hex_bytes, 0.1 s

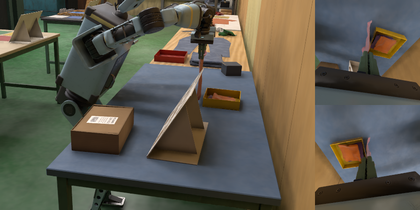R 234 396 1824, 2 100 9, -98 1 18, 2. L 273 397 2037, -6 94 -34, 98 0 -19, 2. Base. Camera 662, 1 34 94, 100 -3 0

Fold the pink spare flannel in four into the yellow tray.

80987784C8397F57F9FF681E79184D7C9802815F35800800800
